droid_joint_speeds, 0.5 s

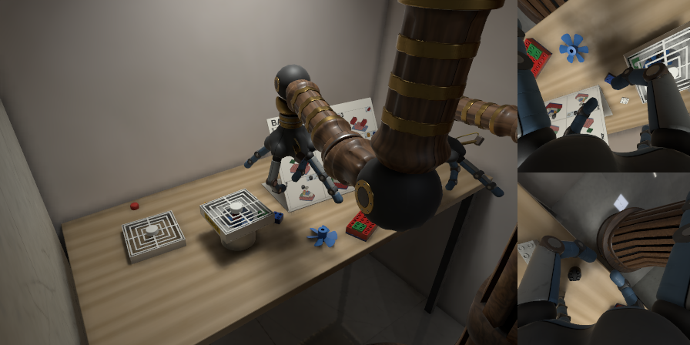R joints 8 -17 5 101 -5 -104 -109, 285 -331 829, -36 -2 -93, -9 100 1, 42, tips 0 -31 163, 146 0 157, 0 31 163, -148 1 156. L joints -21 -5 3 105 0 -101 -54, 479 118 919, 0 0 -100, -32 95 0, 41, tips 0 31 163, 146 0 157, 0 -30 162, -146 0 158. Torso joints 638. Base. Camera -142 609 1432, 73 -46 -51, -54 -84 -2

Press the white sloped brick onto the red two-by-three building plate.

[0.19, 0.12, 0.00, -0.10, 0.19, -0.05, 0.57, 0.79, 0.000, 0.000, 0.000, 0.000, 0.000, 0.000, 0.000, 0.000, 0.000, -0.002, -0.002, -0.001, 0.00, 0.00, 0.00, 0.00, 0.00, 0.00, 0.00, 0.79, 0.000, 0.000, 0.000, 0.000, 0.000, 0.000, 0.000, 0.000, 0.000, 0.000, 0.000, 0.000, 0.000, 0.000, 0.000, 0.000]
